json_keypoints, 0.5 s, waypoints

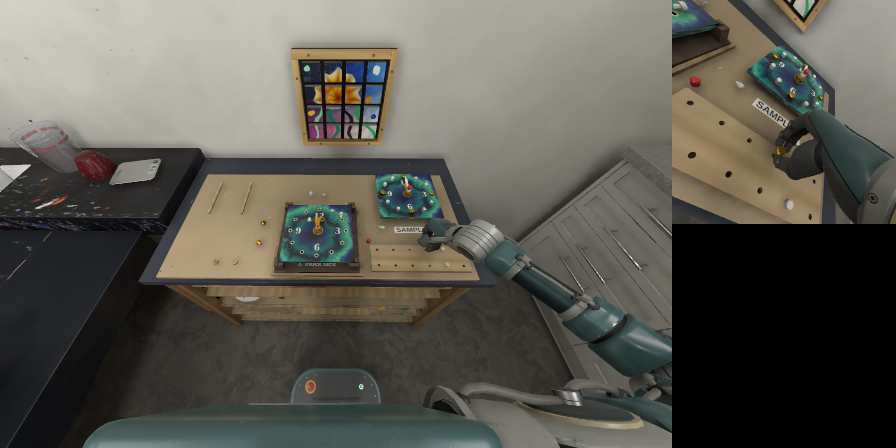R 481 -291 852, 1 0 -100, 100 1 1, 10, tips 15 35 124, 23 61 125, 6 59 125, -10 43 56, -22 41 51. Base. Head 0 54. Camera 125 -5 1455, 59 0 -81, 0 -100 0
{"arm": {"points": [480.7, -290.3, 972.1, 466.4, -290.8, 852.0, 496.4, -290.7, 852.2], "thumb": [15.4, 34.8, 124.3], "index": [23.3, 60.6, 125.1], "middle": [5.7, 59.1, 125.3], "ring": [-10.1, 43.2, 55.7], "little": [-21.9, 41.4, 51.3]}, "base": [0.0, 0.0, 0.000], "head": [-0.001, 0.941]}

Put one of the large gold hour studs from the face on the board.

{"arm": {"points": [479.6, -292.3, 963.6, 470.4, -291.8, 843.5, 490.4, -291.9, 843.7], "thumb": [16.6, 47.9, 120.3], "index": [23.0, 54.8, 123.3], "middle": [5.8, 51.6, 122.4], "ring": [-10.2, 43.5, 55.4], "little": [-21.3, 40.5, 52.1]}, "base": [0.8, 0.5, 0.001]}
